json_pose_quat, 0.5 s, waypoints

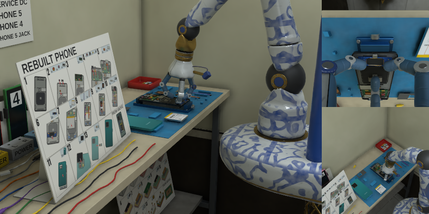R 425 -53 30, 15 -1 -99, 49 87 7, 32, tips 0 -27 133, 21 13 132, -18 10 131. Base. Camera -145 1287 477, 41 -86 -31, -90 -43 0
{"arm": {"position": [0.425, -0.053, 0.030], "rotation": [0.073, 0.256, 0.964, 0.016], "gripper": 0.032, "thumb": [0.000, -0.027, 0.133], "index": [0.021, 0.013, 0.132], "middle": [-0.018, 0.010, 0.131]}, "base": [0.000, 0.000, 0.000]}

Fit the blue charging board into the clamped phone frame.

{"arm": {"rotation": [0.074, 0.256, 0.964, 0.017], "gripper": 0.036, "thumb": [0.000, -0.029, 0.133], "index": [0.023, 0.014, 0.132], "middle": [-0.020, 0.011, 0.131]}}
